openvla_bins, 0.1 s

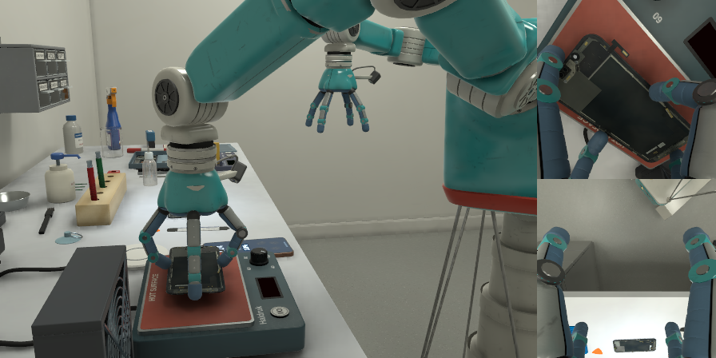R 156 -126 1100, 0 97 24, -58 19 -79, 126, tips 0 -73 123, 72 0 123, 0 72 123, -72 0 123. L -95 109 616, -2 97 24, 99 -2 15, 58, tips 0 36 116, 76 0 121, 0 -36 115, -80 0 120. Camera 319, 0 -97 -24

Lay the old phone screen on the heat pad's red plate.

128 128 128 128 128 128 255 128 128 128 128 128 128 128 128 128 128 128 128 128 129 128 128 128 128 87 128 128 128 128 128 128 128 128 128 128 128 128
